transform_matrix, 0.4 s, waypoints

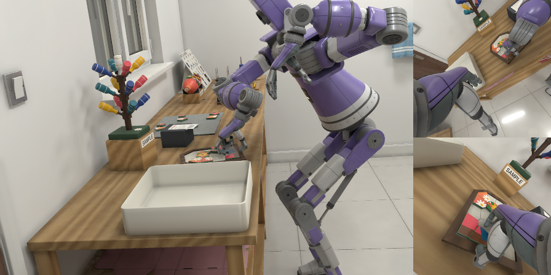R 399 177 16, -10 1 -100, 99 -14 -10, 30, tips 15 15 108, 16 77 108, 6 44 67, -10 41 60. L 231 412 285, -27 18 -94, -94 16 30, 96, tips 15 12 123, 21 -106 124, 4 -106 125, -12 -107 122. Base. Camera 669 1820 560, -10 -96 -27, -99 14 -11
right matrix: 0.140 0.985 -0.096 0.399 0.990 -0.140 0.011 0.177 -0.002 -0.096 -0.995 0.016; gripper: 0.030; thumb: 0.015 0.015 0.108; index: 0.016 0.077 0.108; middle: 0.006 0.044 0.067; ring: -0.010 0.041 0.060
left matrix: -0.211 -0.939 -0.271 0.231 -0.969 0.165 0.184 0.412 -0.128 0.302 -0.945 0.285; gripper: 0.096; thumb: 0.015 0.012 0.123; index: 0.021 -0.106 0.124; middle: 0.004 -0.106 0.125; ring: -0.012 -0.107 0.122
base: 0.000 0.000 0.000

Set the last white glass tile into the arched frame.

right matrix: 0.140 0.985 -0.096 0.399 0.990 -0.140 0.011 0.177 -0.003 -0.097 -0.995 0.023; gripper: 0.031; thumb: 0.015 0.016 0.107; index: 0.016 0.079 0.108; middle: 0.006 0.044 0.073; ring: -0.010 0.040 0.066
left matrix: -0.211 -0.939 -0.271 0.232 -0.969 0.165 0.184 0.412 -0.128 0.302 -0.945 0.285
